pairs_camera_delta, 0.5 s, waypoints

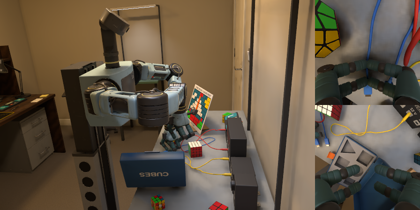R 98 153 1116, 8 95 32, 49 24 -84, 23, tips 19 -20 109, 19 20 109, -19 20 109, -19 -20 109. L 72 254 1420, 5 95 31, 62 21 -76, 0, tips 19 5 109, 19 -7 109, -19 -6 108, -19 7 108. Base. Camera 701, -8 -94 -32

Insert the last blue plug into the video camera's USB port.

R: position x=+2 y=+3 z=+54 thumb thumb_x=+0 thumb_y=+0 thumb_z=-1 index index_x=+0 index_y=+2 index_z=+0 middle middle_x=+0 middle_y=+0 middle_z=+0 ring ring_x=+0 ring_y=+0 ring_z=+0 | L: position x=-3 y=-42 z=-14 rotation rx=-0.1 ry=+0.0 rz=+0.1 thumb thumb_x=+0 thumb_y=-5 thumb_z=-3 index index_x=+0 index_y=+7 index_z=-4 middle middle_x=+0 middle_y=+5 middle_z=-3 ring ring_x=+0 ring_y=-5 ring_z=-3 | base forward=+0 left=+0 turn_left=+0.0
